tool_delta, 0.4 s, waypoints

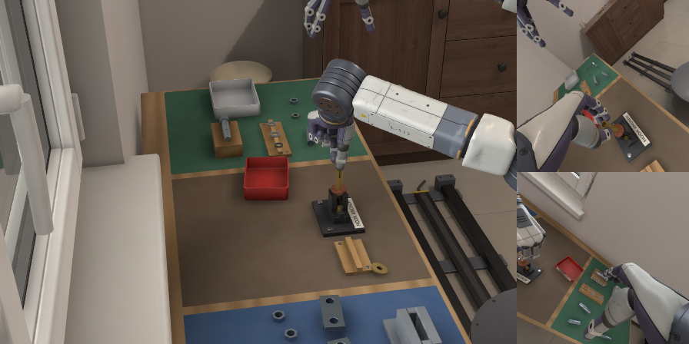R 149 575 1442, 0 100 0, -99 0 -14, 96, tips 15 -12 123, 21 106 124, 4 106 125, -13 107 122, -28 104 102. L 127 732 1202, 0 100 0, 1 0 -100, 11, tips 15 -33 124, 24 -60 125, 7 -59 126, -10 -40 66, -21 -39 59. Camera 867, -2 53 85, 100 3 0

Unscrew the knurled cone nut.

R500499499 L500501499499500464497t500501500i500506500m500501500r500500500l500500500
